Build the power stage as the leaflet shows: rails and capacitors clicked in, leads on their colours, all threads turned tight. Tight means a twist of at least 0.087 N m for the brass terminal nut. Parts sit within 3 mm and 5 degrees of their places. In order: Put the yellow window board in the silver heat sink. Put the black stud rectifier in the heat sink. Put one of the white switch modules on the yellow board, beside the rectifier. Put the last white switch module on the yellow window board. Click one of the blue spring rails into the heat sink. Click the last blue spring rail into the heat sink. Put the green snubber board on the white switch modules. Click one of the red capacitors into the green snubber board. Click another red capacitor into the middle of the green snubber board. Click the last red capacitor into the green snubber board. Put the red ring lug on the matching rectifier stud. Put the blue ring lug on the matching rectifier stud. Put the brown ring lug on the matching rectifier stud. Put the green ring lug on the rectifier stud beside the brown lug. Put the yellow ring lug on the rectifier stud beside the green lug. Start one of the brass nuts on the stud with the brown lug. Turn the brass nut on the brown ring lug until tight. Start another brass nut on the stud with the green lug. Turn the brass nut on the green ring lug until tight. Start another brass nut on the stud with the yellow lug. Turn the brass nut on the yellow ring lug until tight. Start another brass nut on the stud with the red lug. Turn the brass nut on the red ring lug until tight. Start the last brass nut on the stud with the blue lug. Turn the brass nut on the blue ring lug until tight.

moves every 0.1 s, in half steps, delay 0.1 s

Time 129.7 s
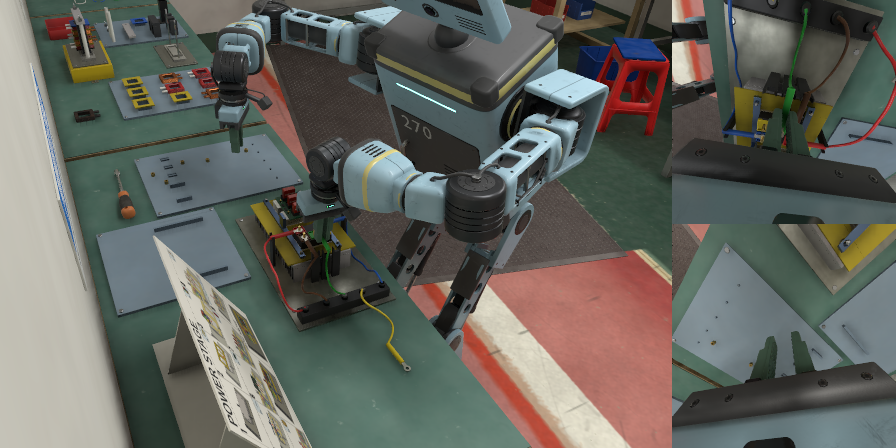C537 R444691576500600500488500401022e460636652 L500702501495599512409501459008e561638446

L498512505
L495508510e492496507
L493504511
L496502508496500499500
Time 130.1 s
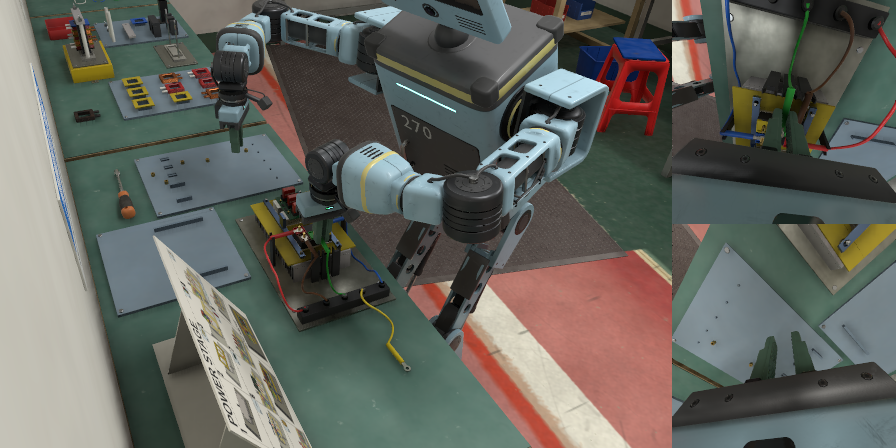C537 R444691576500600500488500401022e460635652 L499704503495599512409501459008e560638447

L501506502492500496500
L500508500490500495500
L499512498487500494500
L500512500488500496500
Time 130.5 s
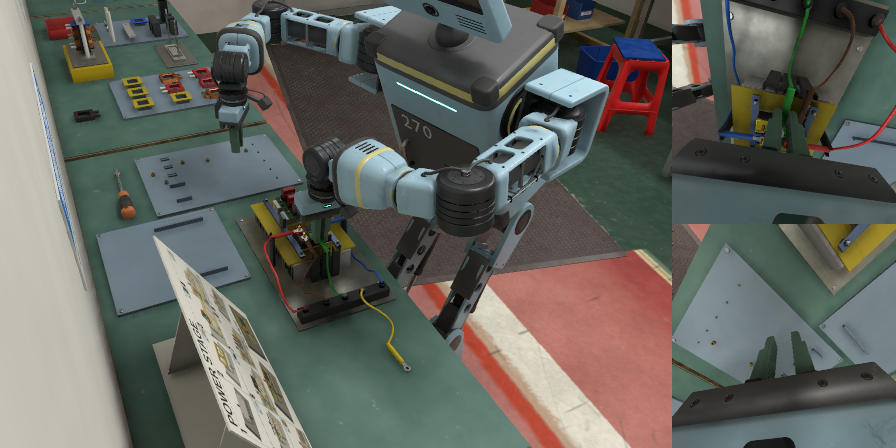C537 R444692576500600501488500401022e460635652 L499706504498600506409501459008e556637450

L500510500492500496500
L500508500
hold
hold
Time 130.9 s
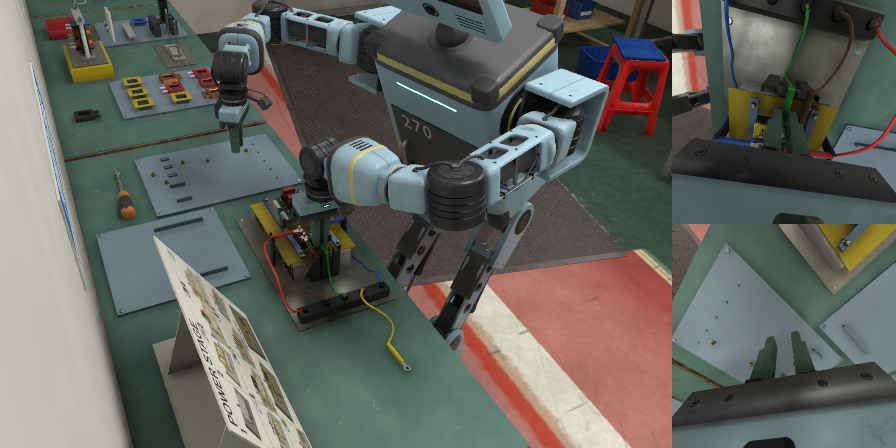C537 R444691576500600500488500401022e460635652 L499707504500600502409501459008e555637452

L500502500500500500510
L500502500500500500507
hold
hold
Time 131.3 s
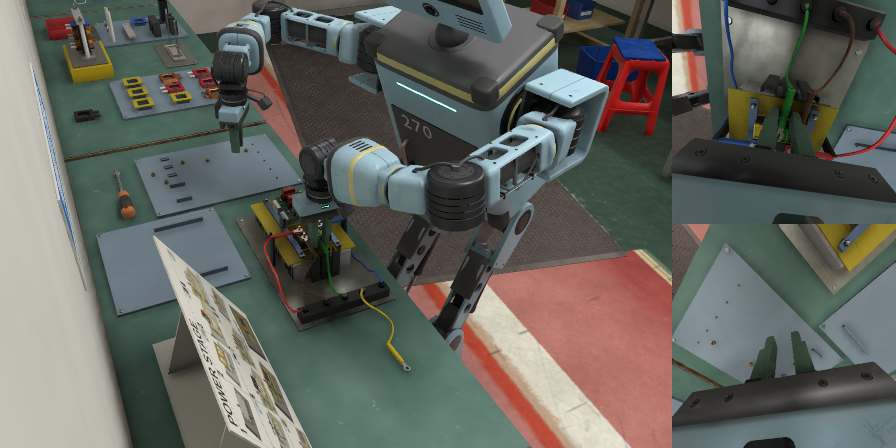C537 R444692576500600500488500401022e460635652 L499708503500600502409501459015e555637452

L500494500
L502476499500498500500
L503458497500494500500
L510446486500478500500
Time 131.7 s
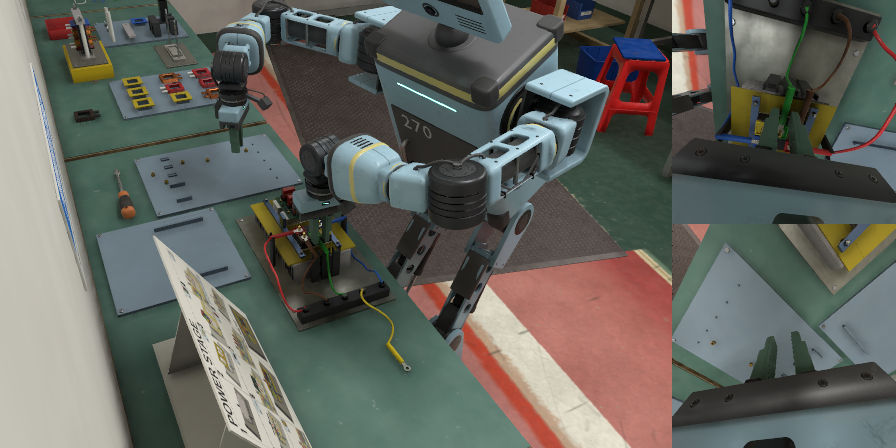C537 R444691576500600500488500401022e460635652 L499703503500600501410501457015e555635451

L518448472500458500500
L530470453499432498500
L540494439499408498500
L543506431500396500500e561492457
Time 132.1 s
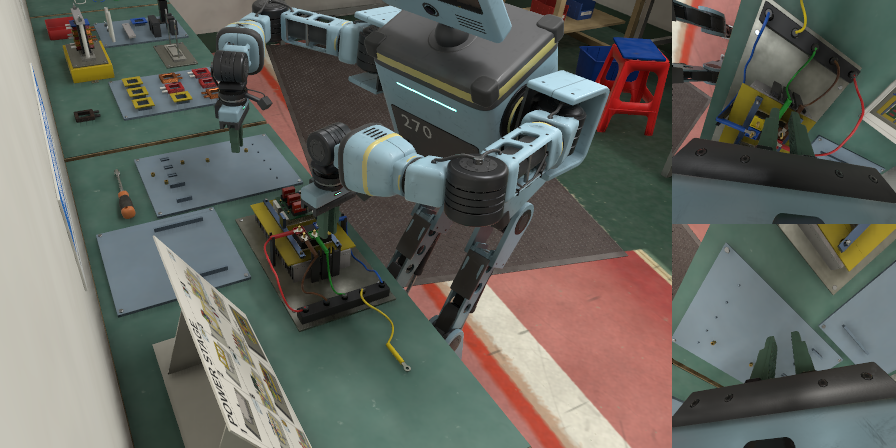C537 R444692576500600500488500401022e460635652 L505696494500600501441501419015e564631444

L544506429500392500500
L547506430500390500500
L549508429500390500500
L548510427502390499500e568498471
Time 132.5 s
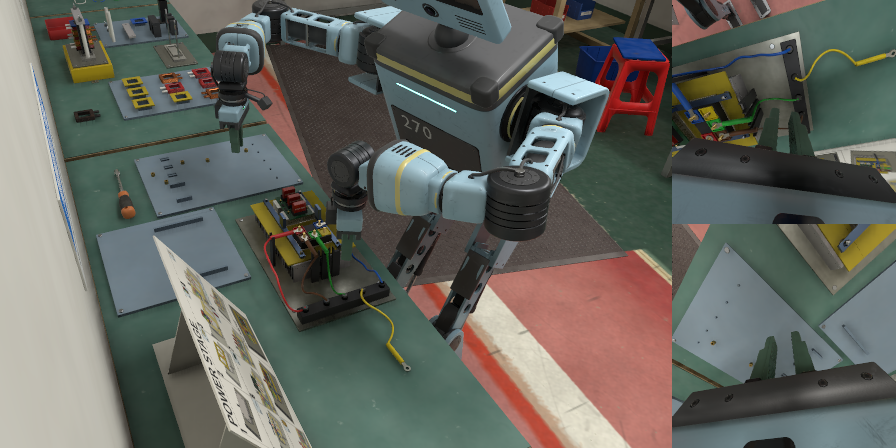C537 R444691576500600500488500401022e460635652 L515697478499600501520501402015e579631435

L546510428502392499500
L544508429500390500500
L547508430499390498500
L548508427499390498500
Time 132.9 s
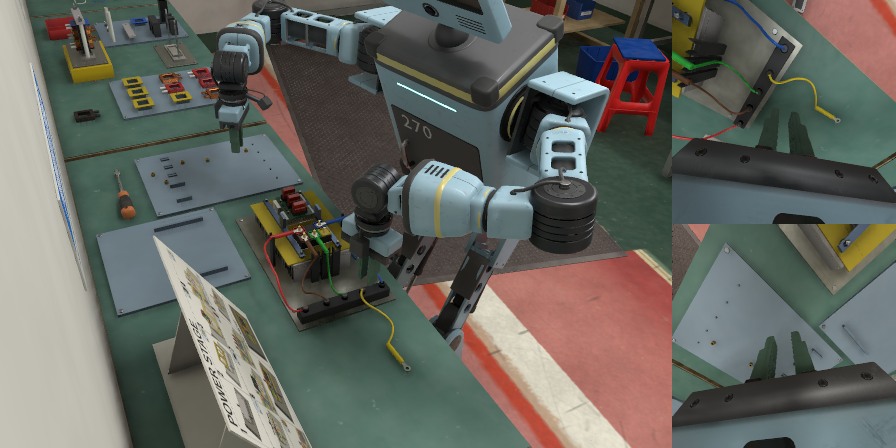C537 R444692576500600500488500401022e460635652 L525699462500600501586501449015e595631430

L546510428500392500500e566502489
L543516431500396500500e563502492
L541528436500402500500e556510495
L532556452500424500500
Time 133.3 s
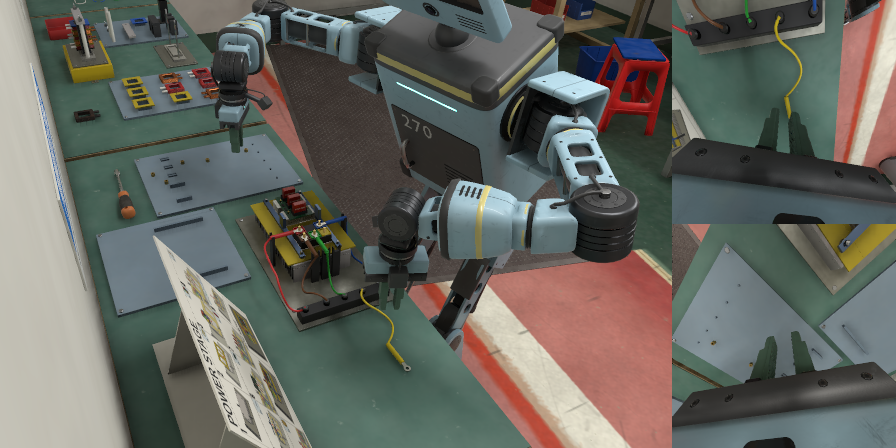C537 R444691576500600500488500401022e460635652 L535703447499600500597500525015e608633428

L522580467500448500500
L510572481500474500500
L504554494
L500526500498498501500
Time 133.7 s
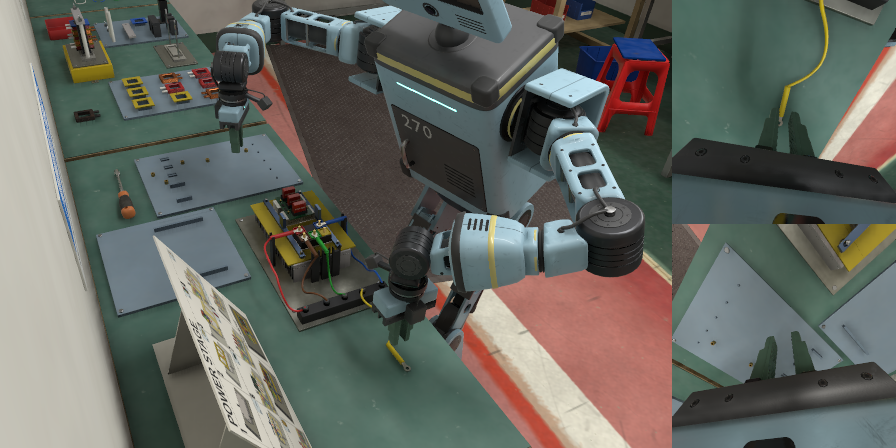C537 R444691576500600500488500401022e460635652 L538718442500600501588500548015e610640428

hold
hold
hold
L502516493
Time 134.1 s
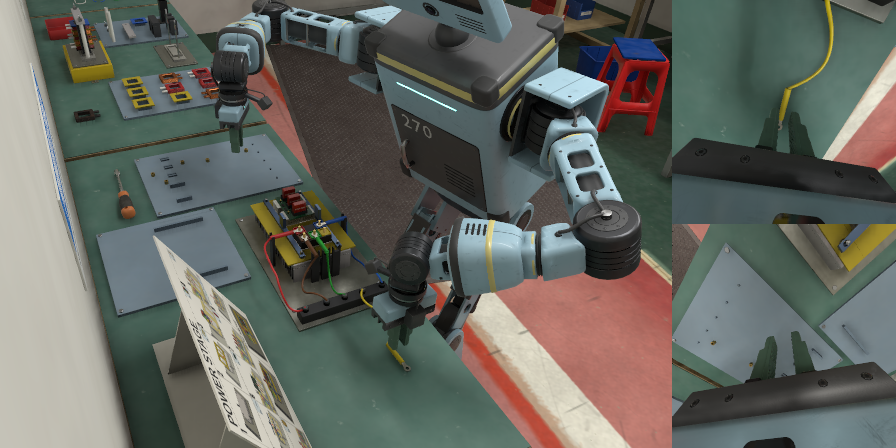C537 R444691576500600500488500401022e460635652 L538719442499600500587501549015e610640428

L506532487
L507538489
L504534494
L501522497499500498500
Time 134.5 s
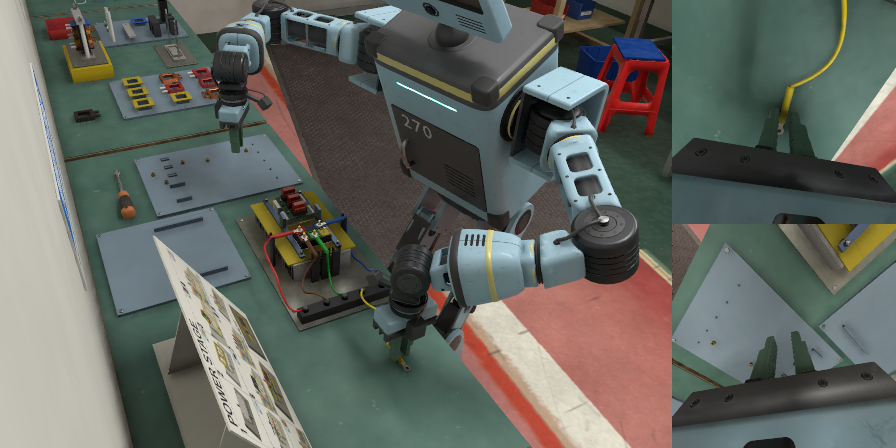C537 R444691576500600500488500401022e460635652 L539726440499600500588500548015e610643428

hold
hold
hold
R500500500500500500496 L501500502500500500485
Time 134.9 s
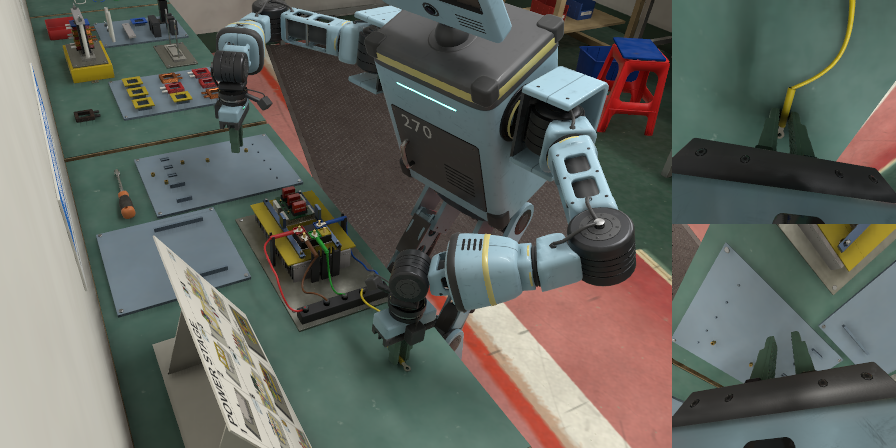C537 R444691576500600500488500401022e460635652 L539727440500600500587500548015e610644428

hold
L500500500
hold
R492504501 L500488500e499486498
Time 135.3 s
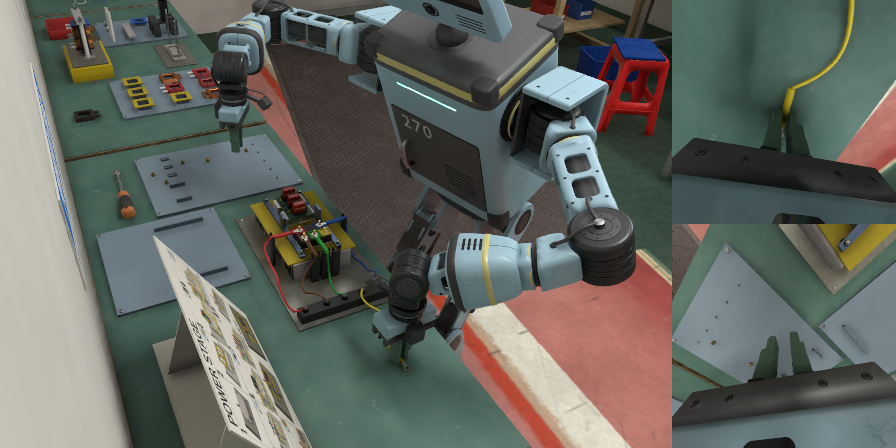C537 R444692576500600500488500401018e460635652 L539727440500600500588500548008e610644428

R476512504 L500466500
R451524507 L497434503500506500500
R427536509 L493404511502516499500
R409546512 L486396526503536501500
